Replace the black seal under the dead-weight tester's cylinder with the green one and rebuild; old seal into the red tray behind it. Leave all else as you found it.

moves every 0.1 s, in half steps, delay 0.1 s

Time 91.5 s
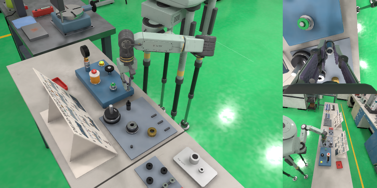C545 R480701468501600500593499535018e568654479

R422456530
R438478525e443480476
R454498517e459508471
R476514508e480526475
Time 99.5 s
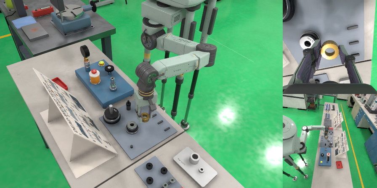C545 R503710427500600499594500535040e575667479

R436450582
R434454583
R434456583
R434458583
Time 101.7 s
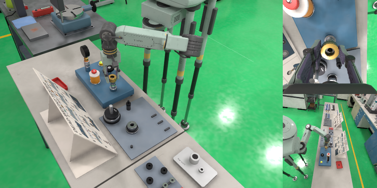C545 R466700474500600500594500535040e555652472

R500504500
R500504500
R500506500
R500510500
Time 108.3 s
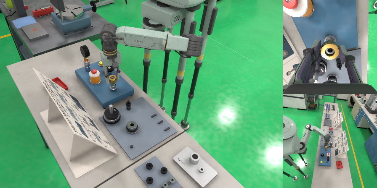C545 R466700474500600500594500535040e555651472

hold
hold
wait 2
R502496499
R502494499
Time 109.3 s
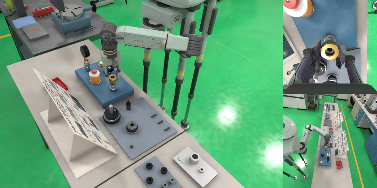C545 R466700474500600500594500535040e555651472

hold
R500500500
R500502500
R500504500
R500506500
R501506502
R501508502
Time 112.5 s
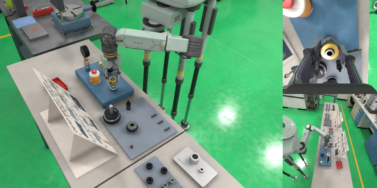C545 R466704474500600500594500535040e556652472

R500510500
R500510500
R500510500
R500510500
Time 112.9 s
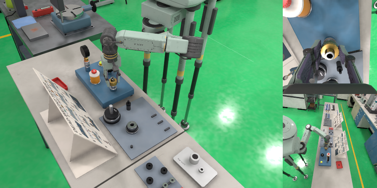C545 R466706474500600500593500535040e556653472

R500510500
hold
hold
R500500500500520500500
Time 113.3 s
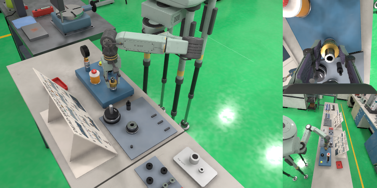C545 R466707474500600500593500535040e556654471

R500500500500544500500
R500500500500572500500
R500500500500594500500
R500500500500606500500
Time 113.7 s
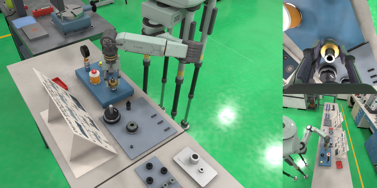C545 R466707474500600500599500488040e555660468

R500500500500608500500e495526489
R500502500500608500500e499516494
R500502500500608500500e500500500
R498502501500606500500e503498501
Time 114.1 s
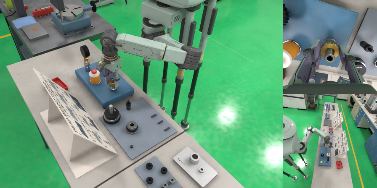C545 R466707474500600500561500421040e554664467

R498502501501608502500e502494503
R498502501501608502500e500504500
R498502501500606500500e500500500
R498502501500610500500e499504498
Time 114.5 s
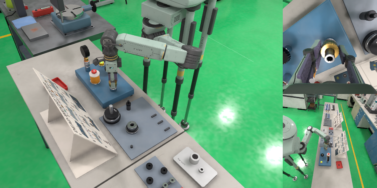C545 R466707474500600499488499401040e554663467

R499502503501610502500e500502500
R499500503500610500500e501508497
R499500503500608500500e500500500
R499500503502610499500e499504498
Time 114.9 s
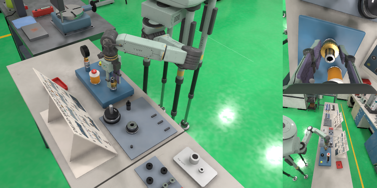C545 R466708474500600499420500440040e554664467

R499500503502606499500e500498500
R499500503502610499500e501492502
R499500503502608499500e500496500
R499500503502610499500e500498500
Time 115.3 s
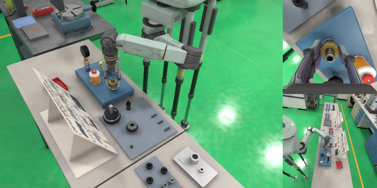C545 R466708474500600500401500514040e555664467

R499500503502608499500e499502498
R500500504500608500500e500500500
R502500503500608500500e499504498
R501500502502606499500
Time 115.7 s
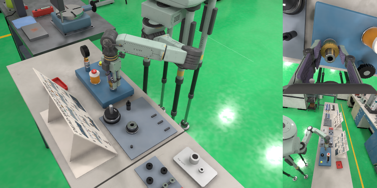C545 R466708474499600500440500580040e555664467

R501500502502600499500
R501500502500566500500
R501500502500524500500
hold
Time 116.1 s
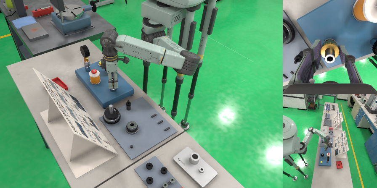C545 R466708474500600500484500599040e553670465

hold
R501502502500454500510e506474510
R501502502500408500507
R501500502500386500500
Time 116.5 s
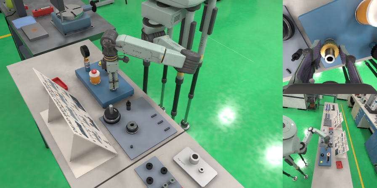C545 R466708474500600500454500589047e554665466

R500498500500388500500e509446523
R502500499502390499500
R500500500500386500500e505466516
R500500500500386500500e504482510
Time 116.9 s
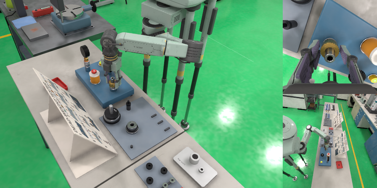C545 R466708474500600500403500526048e556656470

R500500500500390500500e504502500
R500498500500388500500e502494503
R500500500500390500500e501498502
R500500500500388500500e502494503
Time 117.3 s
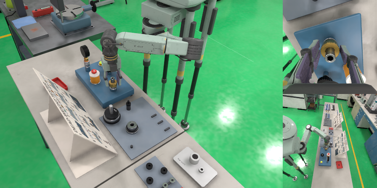C545 R466708474500600500415500448048e556654471

R499500498500386500500e502502499
R500500500500388500500e501506497
R500500500500388500500e503500501
R500500500500388500500e502502499
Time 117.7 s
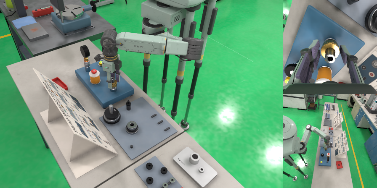C545 R466708474500600500480500402048e556654471

R500500500500388500500e500500500
R500500500500388500500e497502499
R500500500499390498500e499502498
R500500500500388500500e500500500
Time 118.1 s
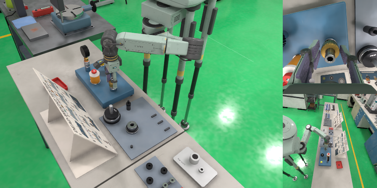C545 R466708474500600500558500419048e556655471

R500500500500386500500e501506497
R500500500500386500500e500500500
R500500500500388500500e497502499
R500500500500388500500e500492504
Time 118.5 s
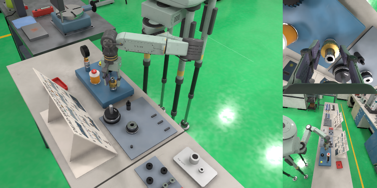C545 R466708474500600500599500487048e556655471

R500500500500388500500e499494503
R500500500500388500500e497500499
R500500500500396500500e500500500
R500500500500432500500
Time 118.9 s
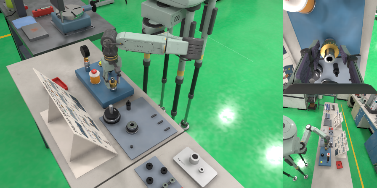C545 R466708474500600500578500562048e556654471

R500500500500474500500
hold
hold
R500500500500508500487
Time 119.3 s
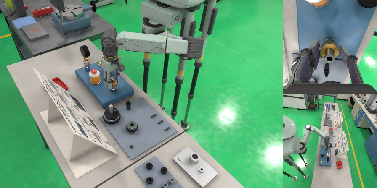C545 R466708474500600500571500571048e556654472

R500498500500522500500
R500500500500556500500
R500500500500590500500e492550476
R500500500500608500500
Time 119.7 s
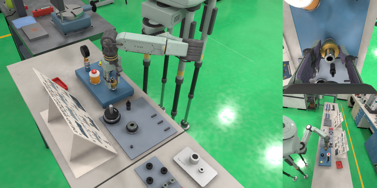C545 R466708474500600500592500539041e555659469

R500500500500610500492e494530487
R500500500500610500500e496516493
R500500500500610500500e499504498
R500500500500610500500e499504498
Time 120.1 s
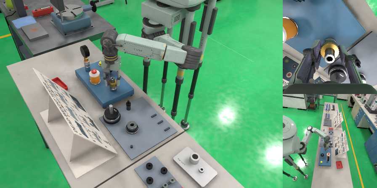C545 R466708474500600500592500461041e555664467

R498500501500610500500e500498500
R498500501500610500500e499502498
R498500501500612500500e502492503
R498500501500610500500e499504498
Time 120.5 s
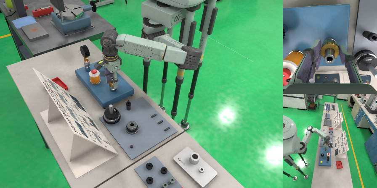C545 R466708474500600500535500406041e555664467

R498500501500610500500e500498500
R499500503500612500500e498506497
R499500503500612500500e503498501
R499500503500612500500e500500500
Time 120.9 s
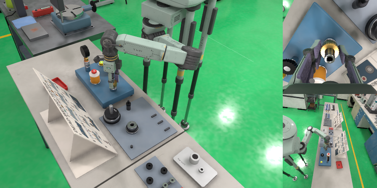C545 R466708474500600500456500410041e554664467

R499500503500610500500e501494502
R499500503500614500500e500500500
R499500503500610500500e501496502
R499500503500610500500e499504498
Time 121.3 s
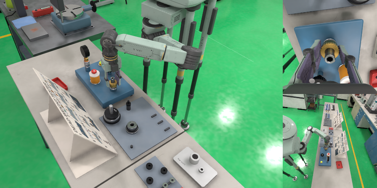C545 R466708474500600500404500470041e554664467

R499500503500610500500e502502499
R499500503500610500500e504494502
R499500503500612500500e503498501
R501500502500612500500e503500501
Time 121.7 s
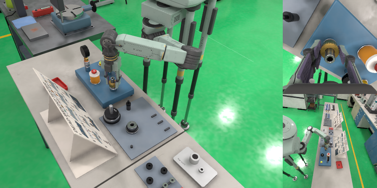C545 R466708474500600500412500548041e554664467

R501500502500612500500e499506498
R501502502500610500500
R501502502502604499500e492536486
R501502502502566499500
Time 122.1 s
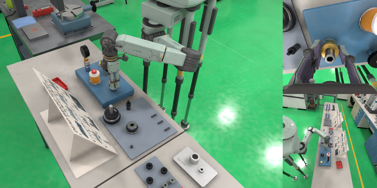C545 R466708474500600500473500596041e553668465

hold
R501500502500504500500
hold
R501500502500492500510
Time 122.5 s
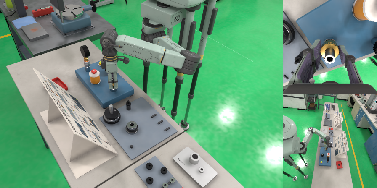C545 R466708474500600500484500599041e553669465

R501500502500454500507
R500500500500412500500
R500500500500392500500
R500500500501388502500e512448523
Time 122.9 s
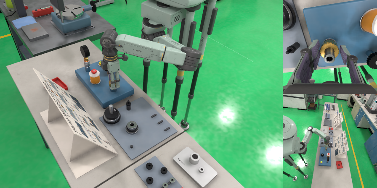C545 R466708474500600500437501577048e554663467

R500500500501386502500
R500500500500386500500e508466516
R500500500500388500500e503484508
R500500500500386500500e502494503
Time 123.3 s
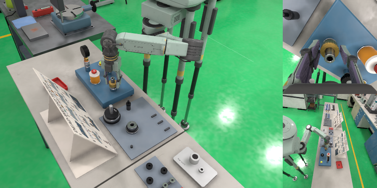C545 R466708474500600500400500506048e556655471

R500498500500386500500e505492504
R500500500500388500500e502504499
R500500500500386500500e503500501
R500500500500388500500e502502499
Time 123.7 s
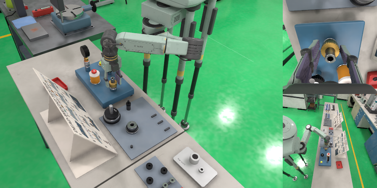C545 R466708474500600500429500430048e556655471

R500500500500388500500e501504497
R500500500500388500500e500500500
R500500500500390500500e499504498
R500500500500390500500e500500500
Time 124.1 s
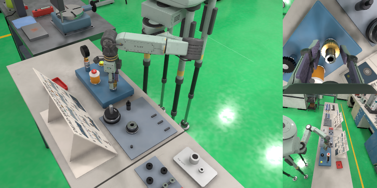C545 R466708474500600500502500400048e556655471

R500500500500388500500e500502500
R500500500500386500500e499504498
R500500500500386500500e498498501
R500500500500388500500e499494503
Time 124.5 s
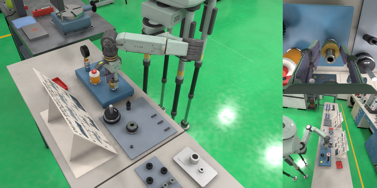C545 R466708474500600500575500433048e556655471

R500500500500386500500e500492504
R500500500500388500500e499502498
R502500499500388500500e497502499
R500500500500388500500e499502498
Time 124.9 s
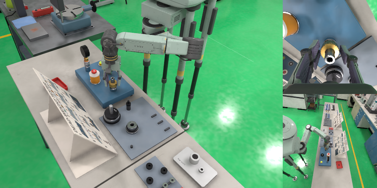C545 R466708474500600500599500510048e556655471

R500500500500388500500e499504498
R500500500500396500500e497500499
R500500500500434500500
R500498500500474500500
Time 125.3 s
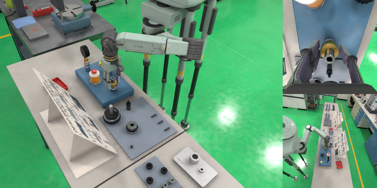C545 R466708474500600500570500571048e556654471

hold
hold
R500500500500508500487
R500500500500522500500
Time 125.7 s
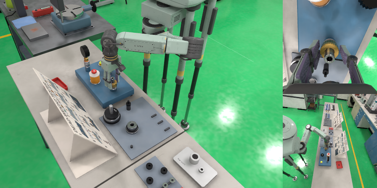C545 R466708474500600500570500571047e556654471

R500500500500556500500
R500502500502592499500
R500502500502610499500e489556474
R499502503500612500492e492538484
